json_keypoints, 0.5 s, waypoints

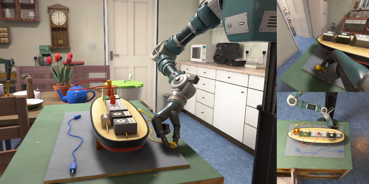R 327 95 856, -10 61 -79, 98 20 3, 2, tips 15 34 124, 16 59 126, 7 44 65, -10 42 58, -22 41 53. Camera 496 734 1136, -11 -98 -19, -99 11 0
{"arm": {"points": [339.2, 22.6, 950.8, 316.6, 93.0, 855.7, 338.3, 97.5, 856.4], "thumb": [15.2, 34.0, 124.2], "index": [15.6, 58.6, 125.8], "middle": [6.8, 43.9, 65.3], "ring": [-9.7, 42.0, 57.9], "little": [-21.7, 41.0, 52.7]}}

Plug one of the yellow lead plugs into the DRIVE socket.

{"arm": {"points": [325.0, 37.6, 1021.4, 322.0, 78.8, 908.3, 340.4, 85.8, 912.2], "thumb": [17.7, 53.6, 117.2], "index": [19.2, 38.2, 117.8], "middle": [6.7, 44.6, 63.3], "ring": [-10.7, 43.0, 55.6], "little": [-21.5, 41.5, 52.0]}}
